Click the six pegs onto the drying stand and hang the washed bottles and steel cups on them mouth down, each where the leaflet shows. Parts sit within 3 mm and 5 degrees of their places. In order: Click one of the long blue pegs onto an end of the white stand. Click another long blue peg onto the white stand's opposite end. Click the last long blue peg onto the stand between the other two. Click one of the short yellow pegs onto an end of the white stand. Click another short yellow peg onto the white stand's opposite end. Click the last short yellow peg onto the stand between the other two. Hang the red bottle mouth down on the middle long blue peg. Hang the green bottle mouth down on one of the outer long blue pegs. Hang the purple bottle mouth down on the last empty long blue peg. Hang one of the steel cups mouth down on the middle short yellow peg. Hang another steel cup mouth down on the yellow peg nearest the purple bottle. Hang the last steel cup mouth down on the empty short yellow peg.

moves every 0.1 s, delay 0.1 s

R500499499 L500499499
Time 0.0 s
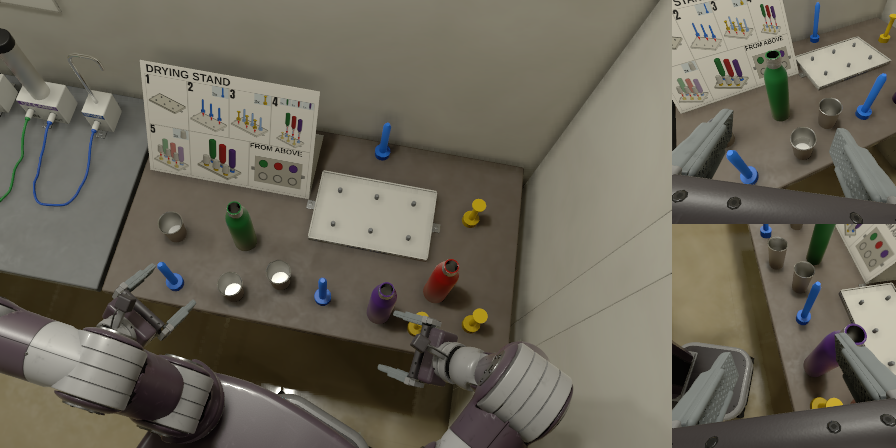C568 R526781306439570537529476593094e553674271 L422778332547551572574522437094e386680291

L499501500500500501500
L492506503498499503500
R501500499 L481514508495498507500
Re501500501 L468522516492496512500e510499515
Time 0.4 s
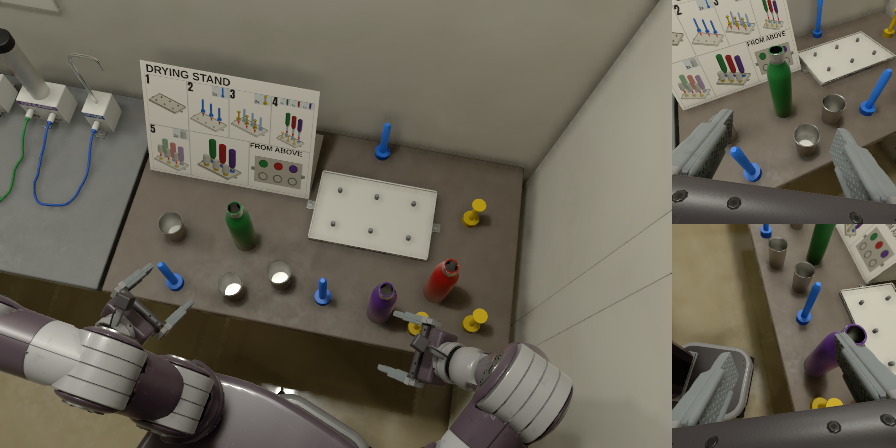C568 R526781306439570537529476593094e553674271 L418781333543555571574523437094e387681293

Re502500501 L455526525491493517500e516500520
Re502500501 L444524535490490520500e520499524
Re502500501 L438516547491487521500e524499527
Re501499501 L438503560494484521500e530499528
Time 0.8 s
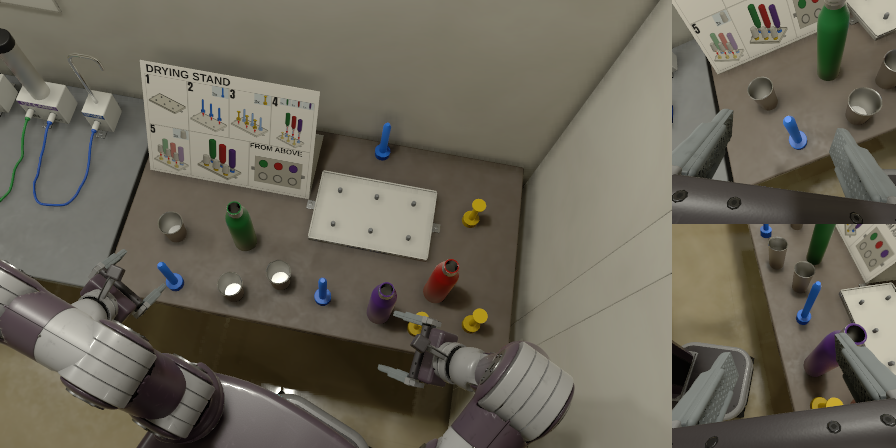C568 R526781306439570537529476593094e553674271 L396791348518573566574534442094e394681303

Re500500502 L445488573498481519500e535499527
Re500500502 L460473582502478514500e539500525
Re501500501 L481460588507477508500e542501522
Re502500500 L505450589511478501500e542502518
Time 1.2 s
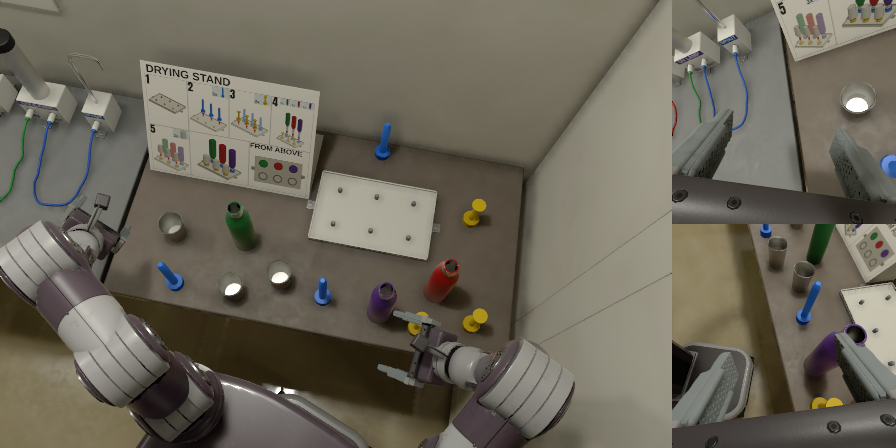C568 R526781306439570537529477593094e554674272 L378783382484572567580550466094e408681314

Re501499500 L529444586513480493500e541502514
Re500500501 L551442579514484485500e539503510
Re501500500 L568444569514489480500e535503506
Re501500500 L579447556513493477500e532503503
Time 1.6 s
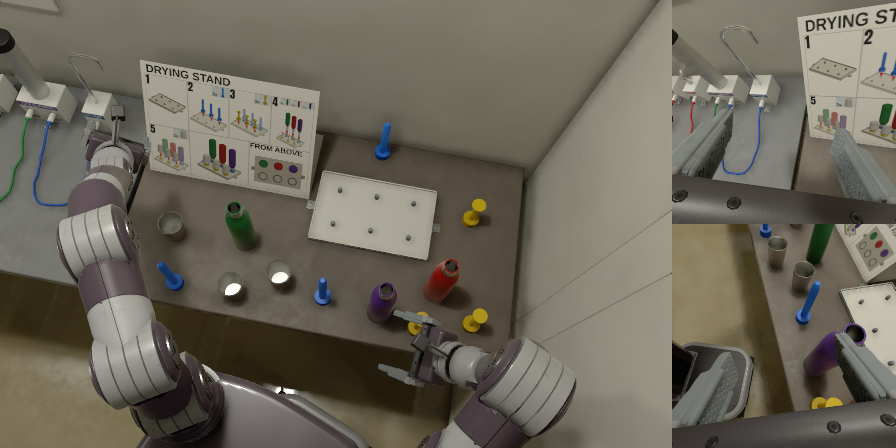C568 R526781306439570537529477593094e554674272 L401759419481563576594533496094e424682319

Re501500500 L584452543510497476500e528502502
L581458531508500477500
L570466520506502481500
L552475511504503487500
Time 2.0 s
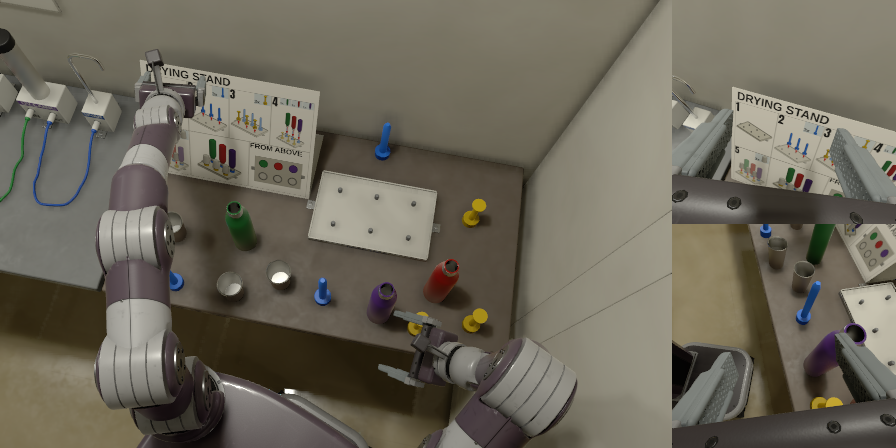C568 R526781306439570537529477593094e554674272 L431743431498558581600505499094e434683319

L530485505502503492500
hold
hold
hold
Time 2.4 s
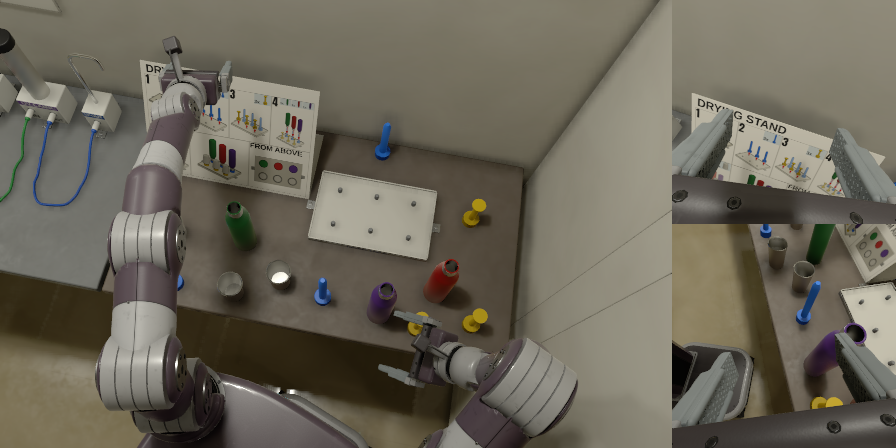C568 R526781306439570537529477593094e554674272 L436741432502557582600500497094e436684319

hold
hold
hold
L500498497
L500497497
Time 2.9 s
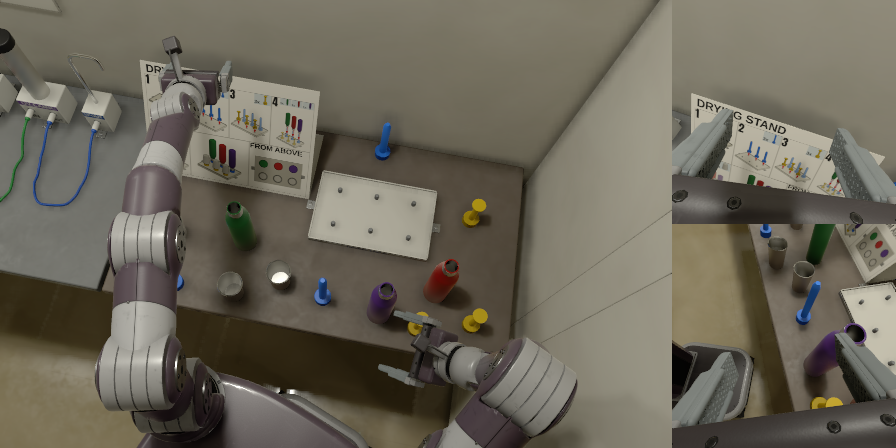C568 R526781306439570537529477593094e554674272 L436741432502557582600500497094e436684319

hold
hold
hold
R493498499499506502500
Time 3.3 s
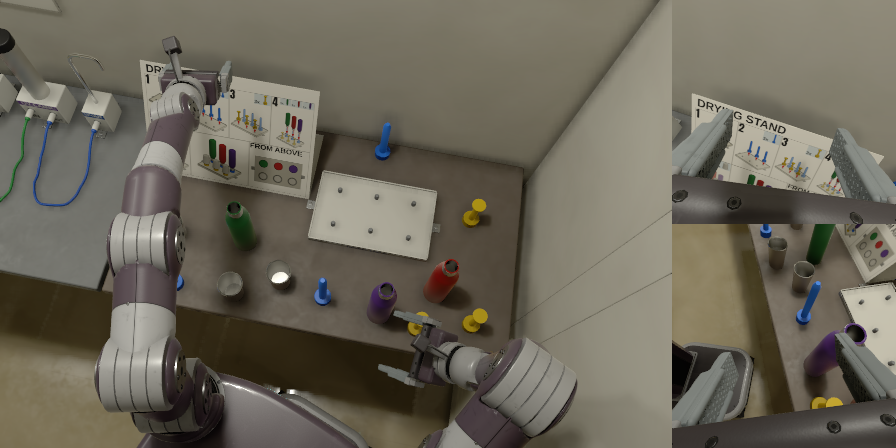C568 R526781306439570537529477593094e554674272 L436740432502557582600500497094e436683319

R485496499497512504500
R479494498496518505500
R475493498496522506500
R473493497495523507500
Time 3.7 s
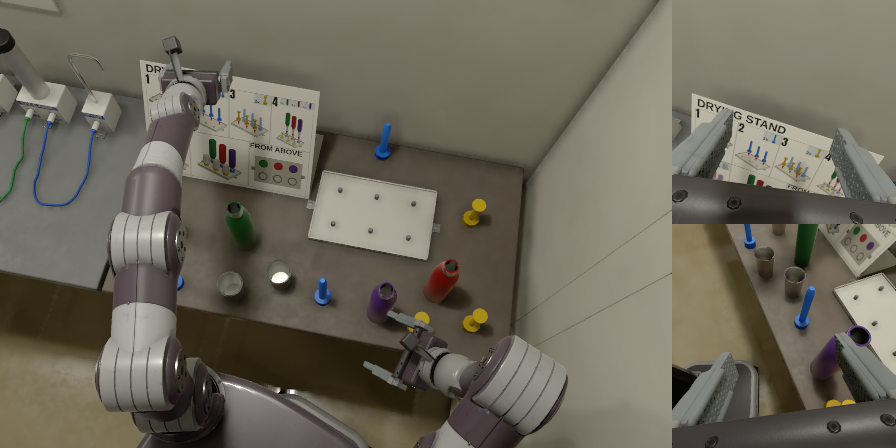C568 R517779305445568549556486582094e549672273 L436740431502557582600500497094e436683319

R474493497495523507500
R477494497495522507500
R480495497496519506500
R484496497497515505500
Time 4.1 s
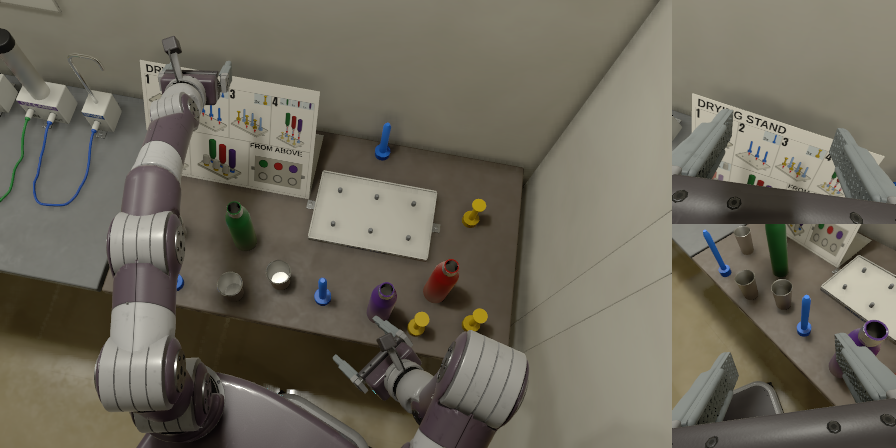C568 R508777305455567559577496564094e537670274 L436741432502557582600500497094e436683319

R488496497497512503500
R494497498498507502500
R498499498
hold
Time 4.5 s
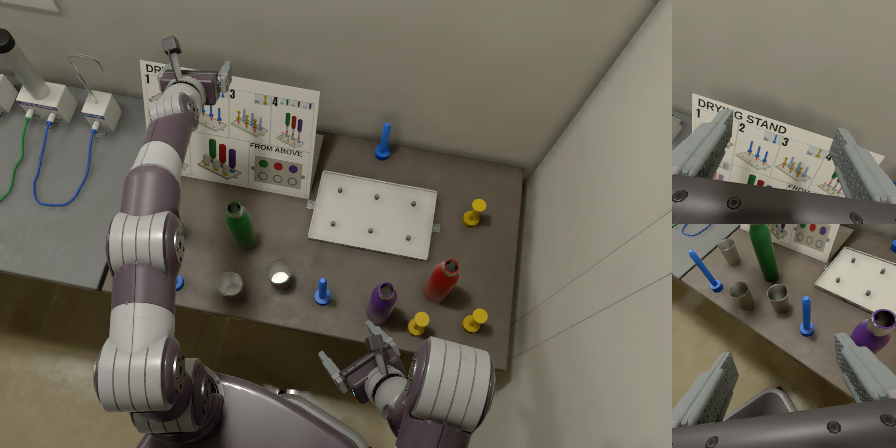C568 R505776304459567562584500555094e531669272 L435741432502557582600500497094e436683319

hold
hold
hold
R499499498
Re495500478
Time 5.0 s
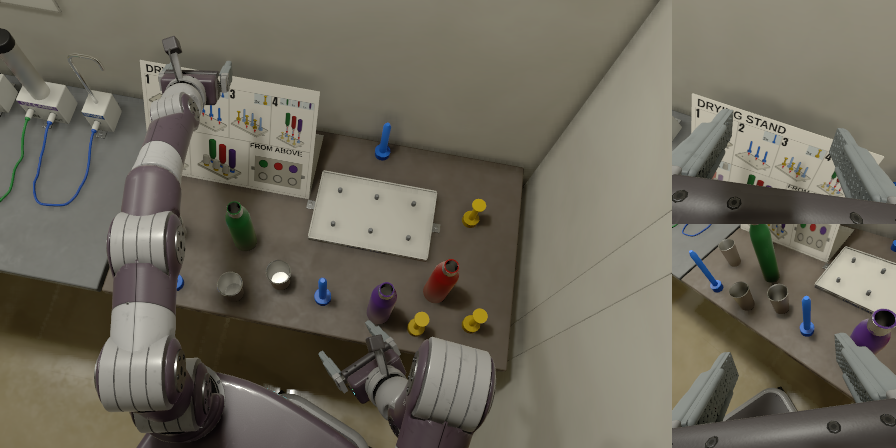C568 R505776304459567562584500555094e530669272 L436741432502557582600500497094e436683319

R500499498
hold
hold
B501498496
B503493484
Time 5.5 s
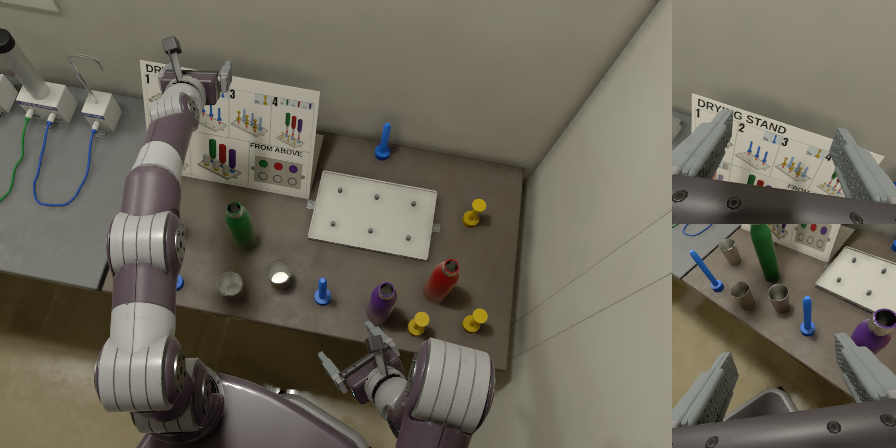C568 R505776304460567562584500554094e531669272 L437741432503557582600500496094e437683319

B505485467
B507477451
B509471439
B510469433
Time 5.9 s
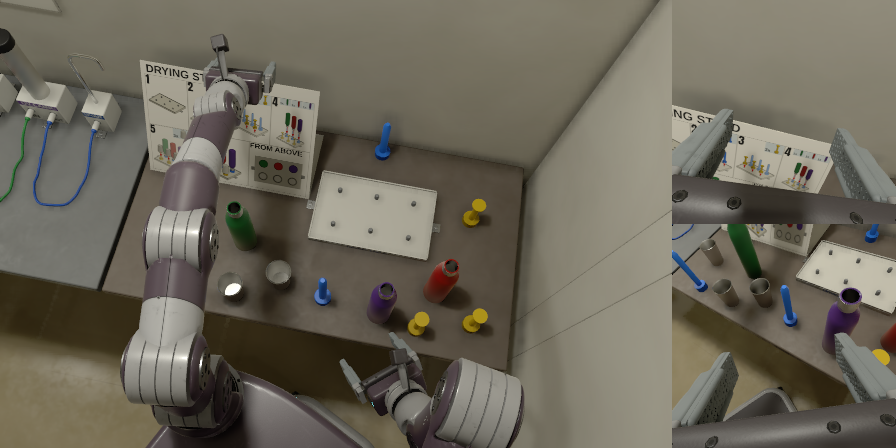C568 R522776296468567567590500543094e544669261 L470741432513557581599500484094e456683320

B510469432
B510471437
B508476447
B506483462
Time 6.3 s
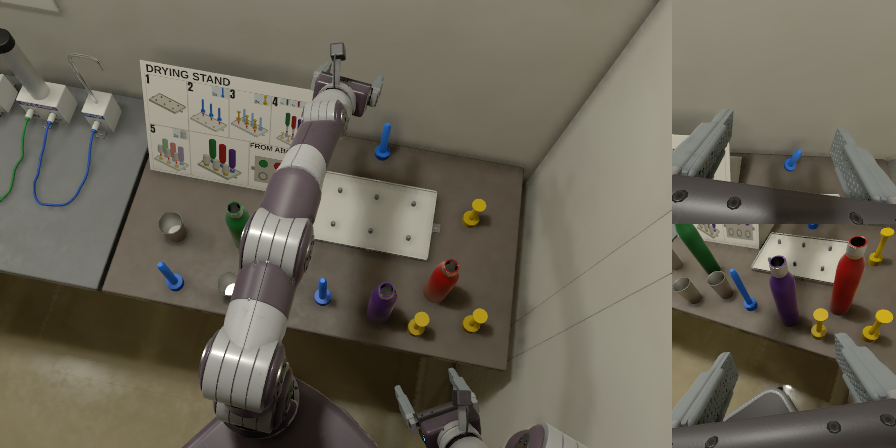C568 R545776282480567572596500526094e559669244 L519740425527557577594500466094e483683318

B503491480
hold
hold
hold
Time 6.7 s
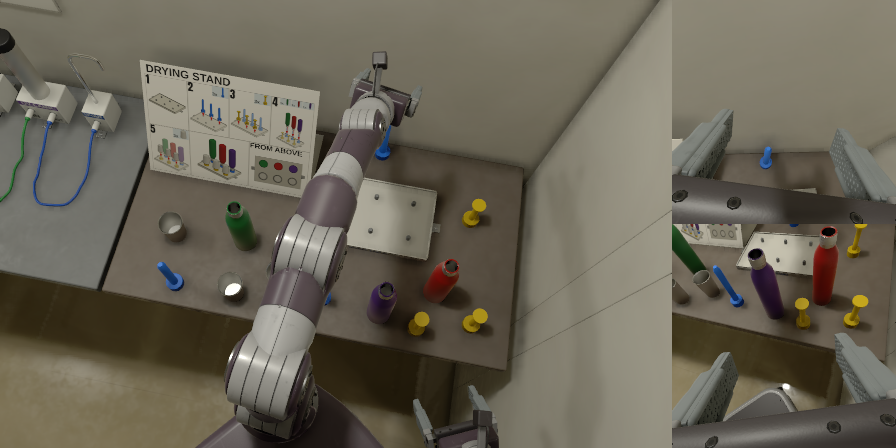C568 R548776279483567572597500523094e561669241 L527740423530557576593500463094e489683317

hold
hold
hold
hold
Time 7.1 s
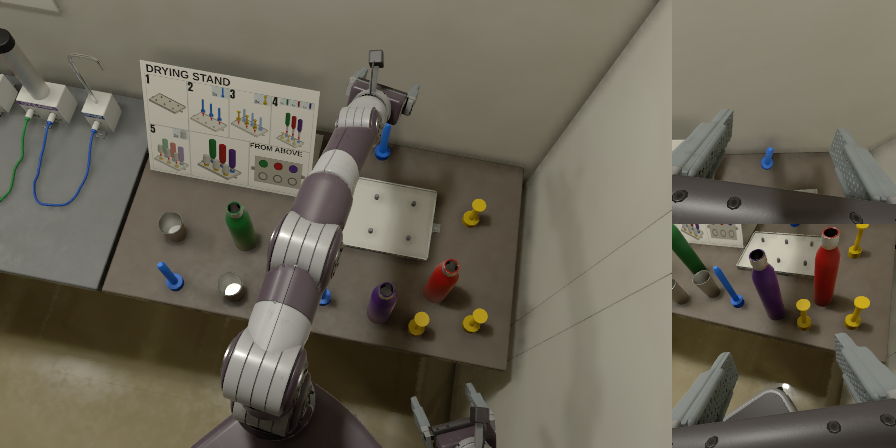C568 R548776279483567572597500523094e561669241 L527741423530557576593500463094e489683317

hold
hold
R500502499 L500501499
R500508499e500509500 L500507498e500508500
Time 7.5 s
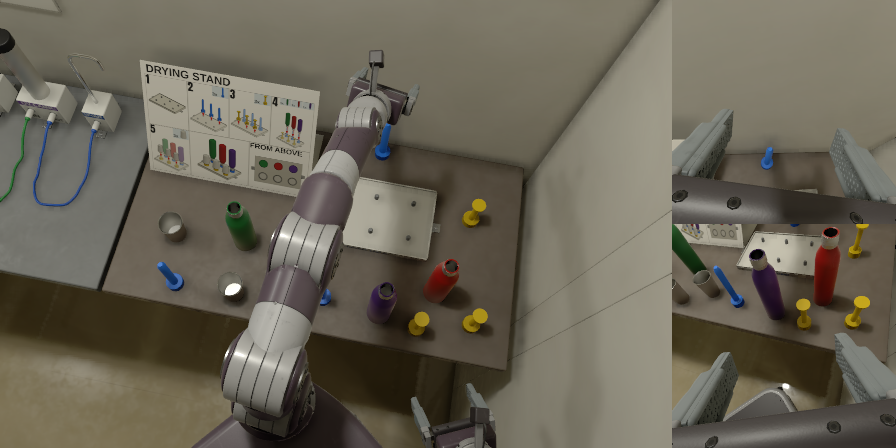C568 R548777280483567572597500523094e561669241 L527741423530557576593500463094e489684317

R500515498e500516500 L500515498e500516500
R500522498e499523499 L500522498e500523500
R500524499e499525499 L500523499e500524500
R499525499e499525499 L499524498e500525500
